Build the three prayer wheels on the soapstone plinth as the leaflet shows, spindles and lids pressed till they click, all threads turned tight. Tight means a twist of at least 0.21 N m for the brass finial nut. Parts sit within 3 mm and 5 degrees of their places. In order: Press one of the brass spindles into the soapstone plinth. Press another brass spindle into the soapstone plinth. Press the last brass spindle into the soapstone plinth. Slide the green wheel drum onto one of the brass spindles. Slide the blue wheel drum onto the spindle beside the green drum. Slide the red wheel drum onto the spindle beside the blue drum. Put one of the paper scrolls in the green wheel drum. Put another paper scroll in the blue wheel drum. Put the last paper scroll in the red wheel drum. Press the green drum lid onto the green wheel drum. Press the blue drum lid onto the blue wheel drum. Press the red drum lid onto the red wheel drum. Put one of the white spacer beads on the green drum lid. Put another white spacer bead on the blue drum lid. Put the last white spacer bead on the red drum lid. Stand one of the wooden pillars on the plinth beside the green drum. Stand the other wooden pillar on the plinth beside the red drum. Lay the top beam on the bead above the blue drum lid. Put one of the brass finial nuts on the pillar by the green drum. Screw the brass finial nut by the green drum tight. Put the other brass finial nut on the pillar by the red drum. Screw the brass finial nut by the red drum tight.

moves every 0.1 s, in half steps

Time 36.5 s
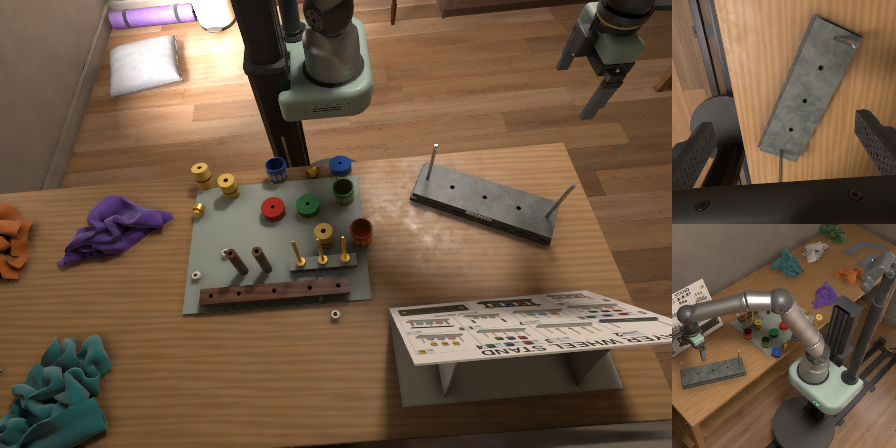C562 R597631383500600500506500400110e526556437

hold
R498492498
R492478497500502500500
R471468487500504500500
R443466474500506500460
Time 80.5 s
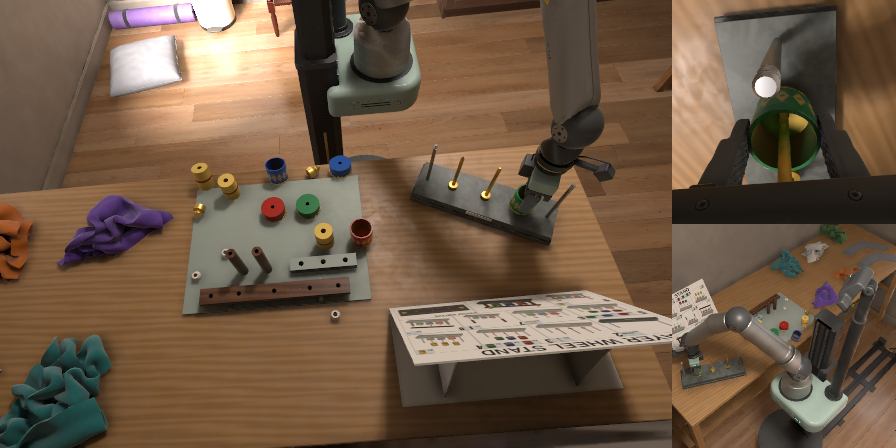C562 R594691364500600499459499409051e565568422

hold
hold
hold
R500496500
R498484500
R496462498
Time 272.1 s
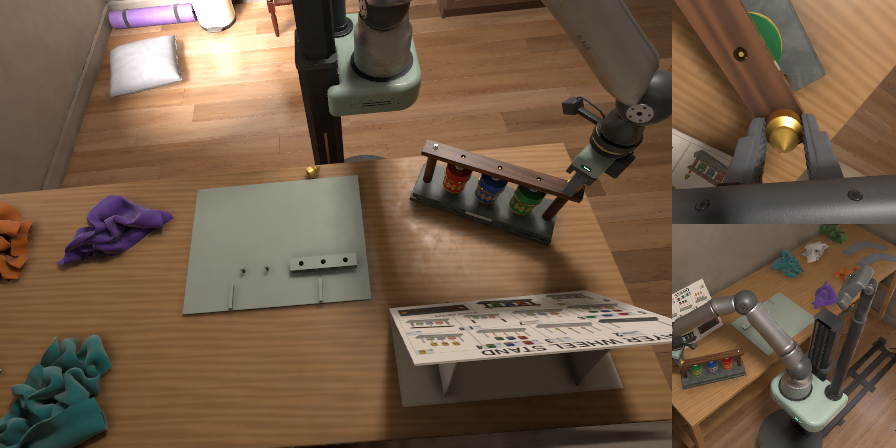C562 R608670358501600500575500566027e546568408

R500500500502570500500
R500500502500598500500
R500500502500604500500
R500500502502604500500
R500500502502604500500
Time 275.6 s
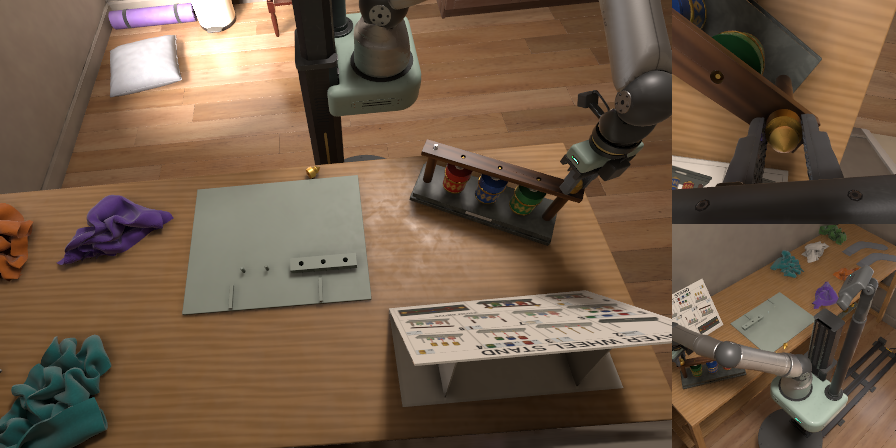C562 R608670358501600500596499528027e592581442

hold
R500502502500500500500
hold
R500500500
hold
hold
hold
hold
R500500500500500500510
R500500500500500500509
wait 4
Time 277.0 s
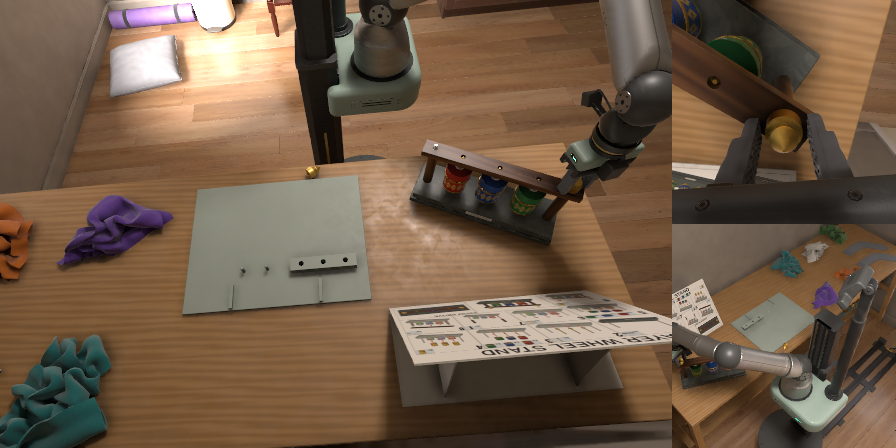C562 R608670358501600500597500525036e592581442

hold
hold
R500500500500480500500
R500502500500438500500
R500502500500408500500
R500500500500398500500
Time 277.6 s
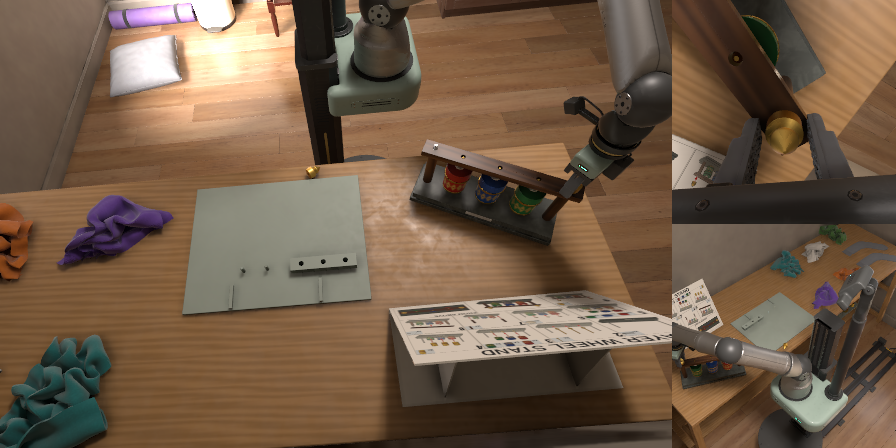C562 R608670358501600500573500569036e589578440

R500498500500396500500
R500500500500396500500
R500500500498396500500
R500500500498396500500
R500500502500396500500
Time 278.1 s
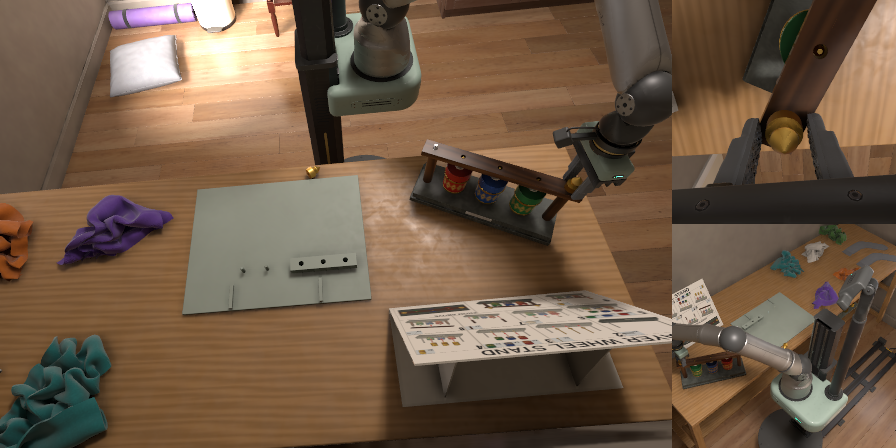C562 R608670358500600500482501598036e582573435

R500500500500396500500
R500498500500396500500
R500498500500396500500
R500500500500396500500
R500500500500396500500
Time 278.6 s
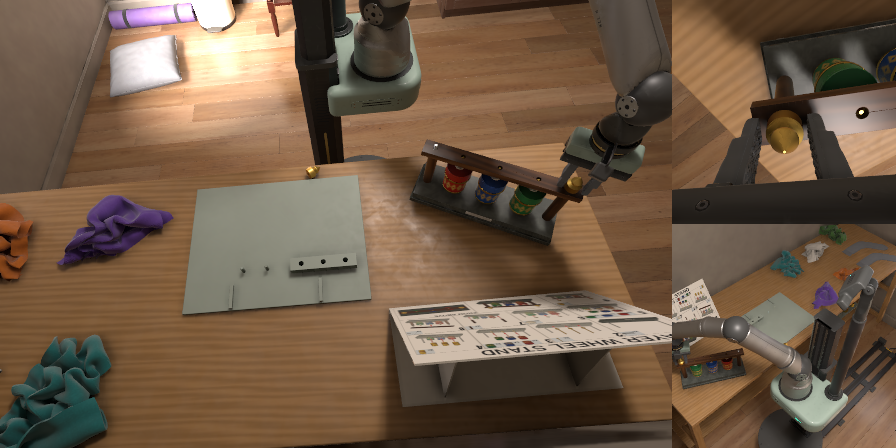C562 R608670358500600500408500538036e574569430

R500500500500396500500
R500500500500396500500
R500500500500398500500
R500500500500396500500
R500500500500396500500
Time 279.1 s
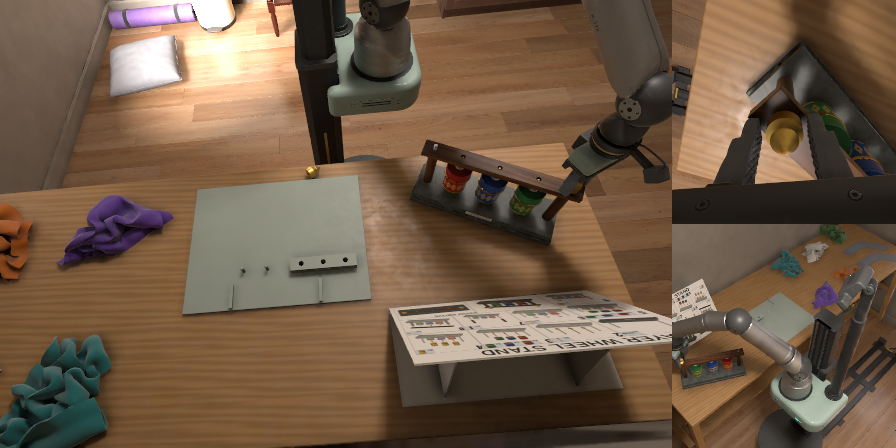C562 R608670358500600500417500444036e567567425

R500500500500396500500
R500500500500396500500
R500500500498396500500
R500500500498396498500
R500500500500396500500
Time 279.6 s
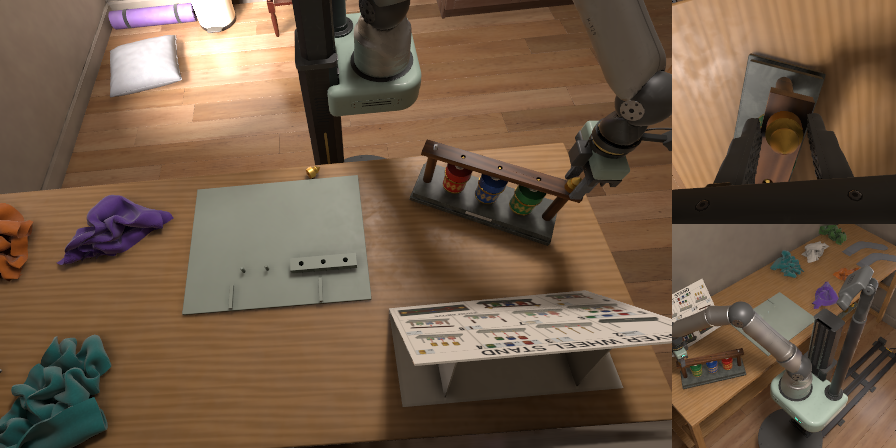C562 R608670358501600500502500400036e561566420

R500500500500396500500
R500500500500396500500
R500500500500396500500
R500500500500396500500
R500500500498398500500
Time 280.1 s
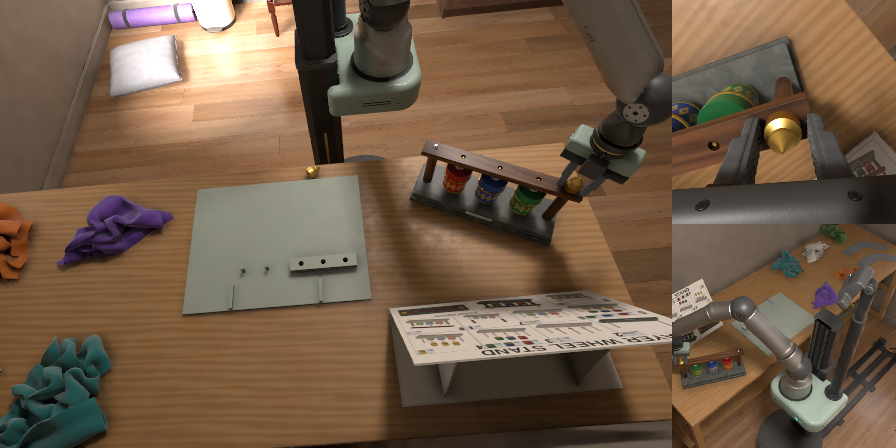C562 R608670358500600500585500447036e555566415

R500500500498396500500
R500500500500396500500
R500500500500396500500
R500500500500396500500
R500500500500396500500
